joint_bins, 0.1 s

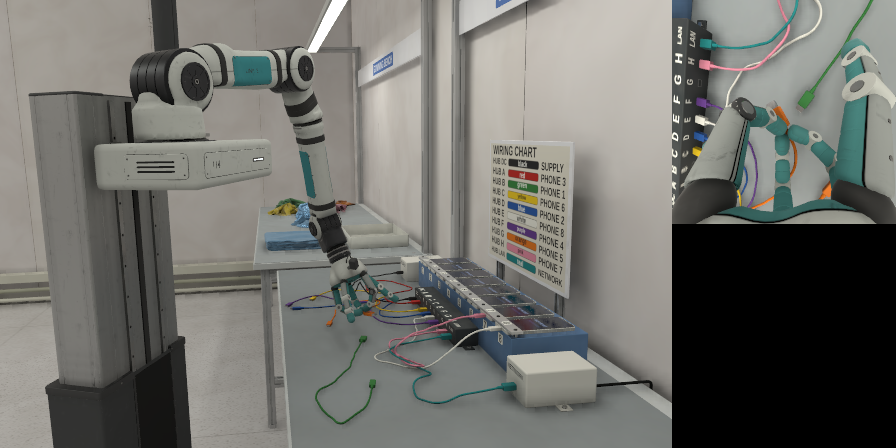R joints -73 75 91 -63 34 -25, 318 417 909, 46 -20 -87, -80 34 -50, 6, tips 0 -9 130, 93 -31 143, 9 8 133, -9 8 133, -98 -32 141. Torso joints 994. Base. Camera 636 -948 1366, -27 95 -16, 96 27 -3

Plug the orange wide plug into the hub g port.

131 127 134 99 124 137 0 128 128 128 128 128 128 128 128 128 128 128 128 128 128 128 128 128 128 128
